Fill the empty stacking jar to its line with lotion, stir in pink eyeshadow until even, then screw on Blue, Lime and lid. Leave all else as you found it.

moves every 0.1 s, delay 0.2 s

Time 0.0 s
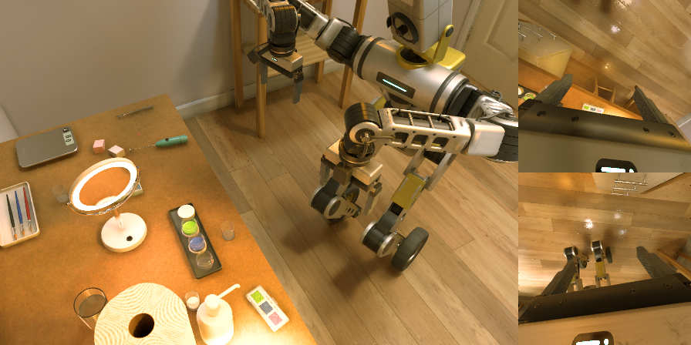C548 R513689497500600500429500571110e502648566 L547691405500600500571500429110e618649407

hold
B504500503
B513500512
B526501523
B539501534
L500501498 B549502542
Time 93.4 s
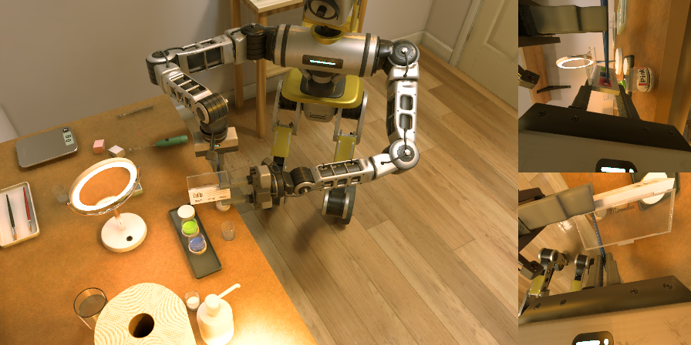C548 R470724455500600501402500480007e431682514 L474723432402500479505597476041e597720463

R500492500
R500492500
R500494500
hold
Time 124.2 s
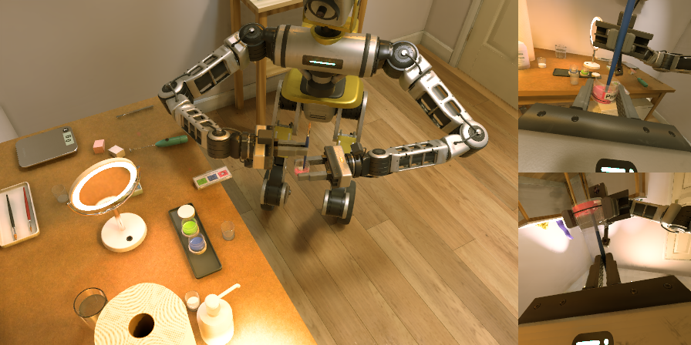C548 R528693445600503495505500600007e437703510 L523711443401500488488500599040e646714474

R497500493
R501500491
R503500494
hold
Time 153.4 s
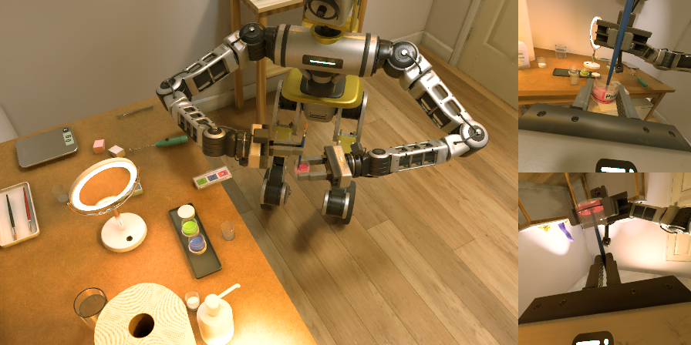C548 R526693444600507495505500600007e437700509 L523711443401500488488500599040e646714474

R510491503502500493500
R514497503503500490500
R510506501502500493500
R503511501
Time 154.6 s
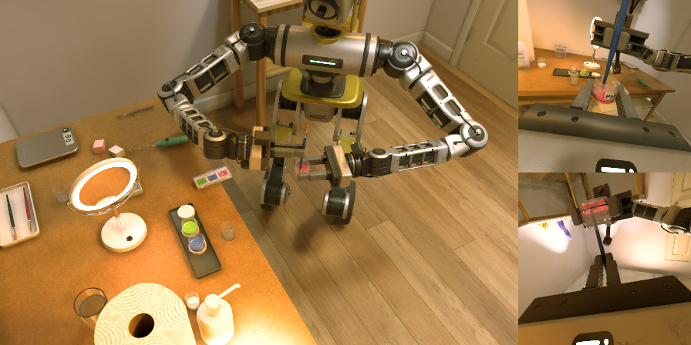C548 R526693443600506495505503600007e438702508 L523711443401500488488500599040e646714474

R499500499
hold
hold
R501493501501500498500
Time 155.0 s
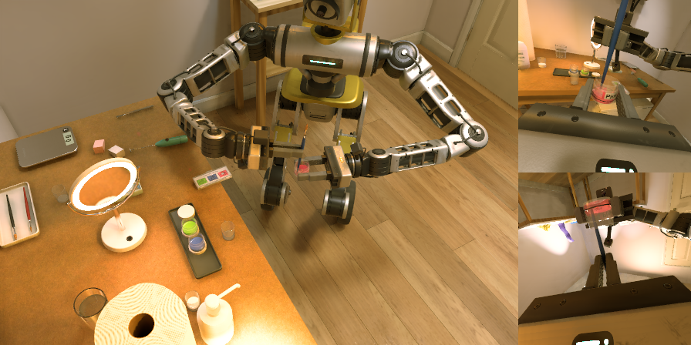C548 R526693442600508495505504600007e438701508 L523711443401500488488500599040e646714474

R504488502502500496500
R510491503501500493500
R513498502501500491500
R509506501501500494500
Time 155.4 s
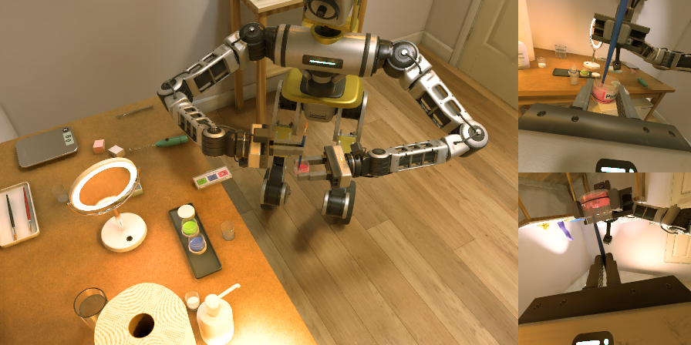C548 R528690443600502495505502600007e438702508 L523711444401500488488500599040e646714474

R503510501
R498508501500500502500
R495504500501500505500
R492501500501500505500
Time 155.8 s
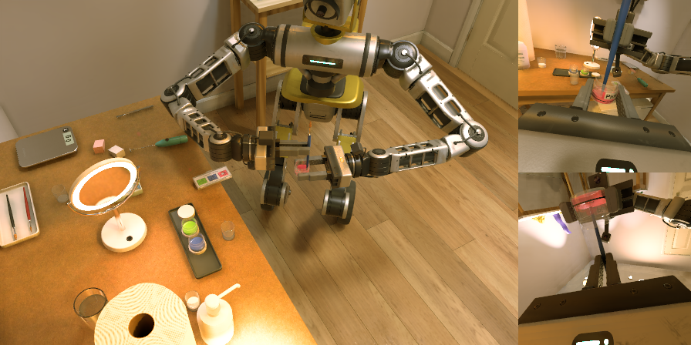C548 R530693444600498495505501600007e439706508 L523711443401500488488500599040e646714474

R491501501500500504500
R491501501500500505500
R494499501500500506500
R498493500500500502500
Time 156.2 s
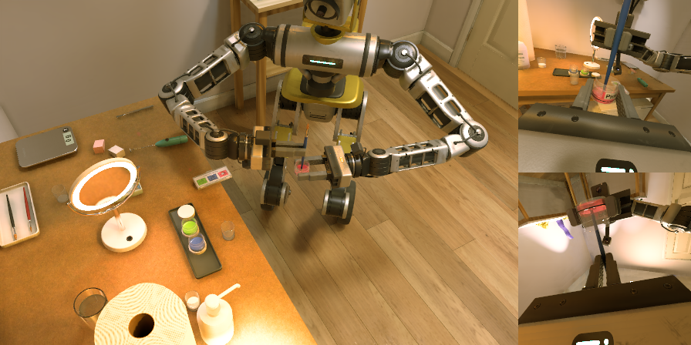C548 R526693444600505495505500600007e437702509 L523711443401500488488500599040e646714474

R502488500500500497500e500495498
R504491499
R503497500500500498500
R501500500
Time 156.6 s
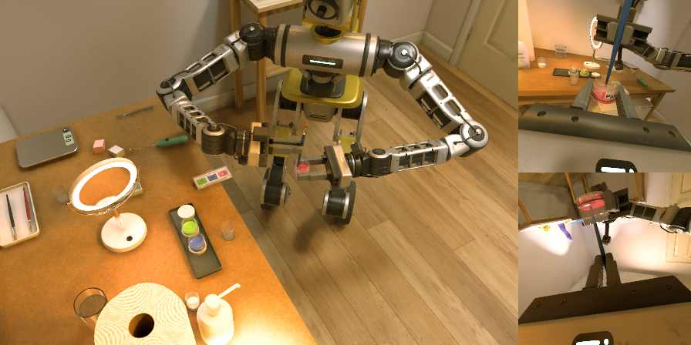C548 R526690444600505495505500600007e437700508 L523711443401500488488500599040e646714474

R500500500500500499500
hold
hold
hold
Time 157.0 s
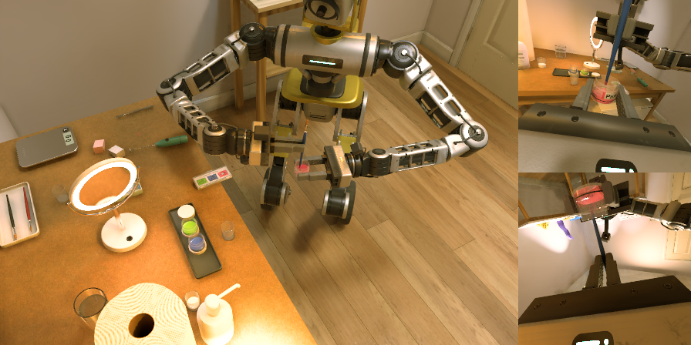C548 R527690444600504495505500600007e437701508 L523711444401500488488500599040e646714474

R500492500
R500483500
R499473501
R495468503500501501500
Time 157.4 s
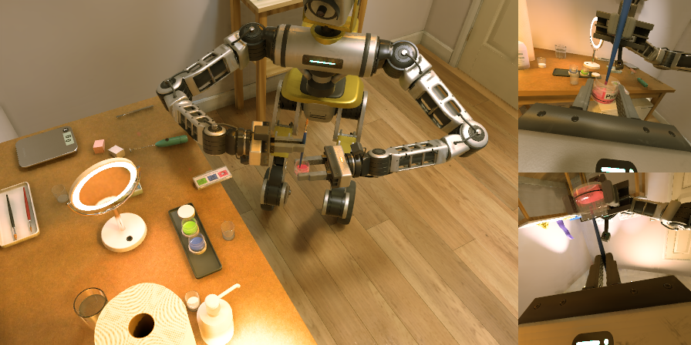C548 R527687444600504495505500600007e437699508 L523711443401500488488500599040e646714474

R482478510500504505500
R467493517501507509500
R458503522502508510500
R455508524502508511500
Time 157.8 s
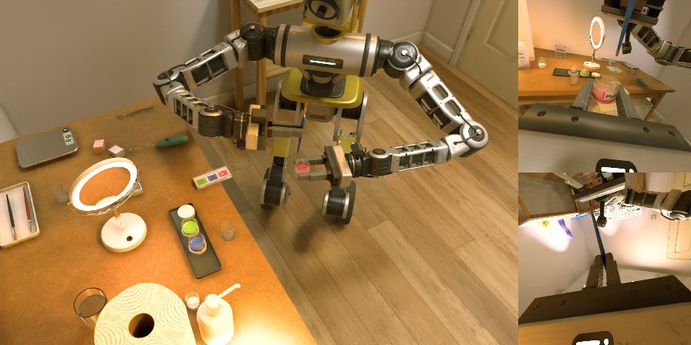C548 R521677447599509490510500600007e431692515 L523711443401500488488500599040e646714474

R454511525502508512500
R454511525502509512500
R455511525503509512500
R455512526504508512500
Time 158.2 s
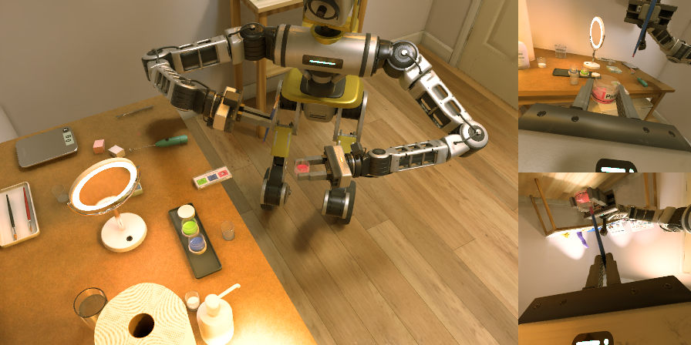C548 R501681457594526478523500597007e422687536 L523711443401500488488500599040e646714474

R454512526504508511500
R454512525504509511500
R454513526505509511500
R454513526505509511500
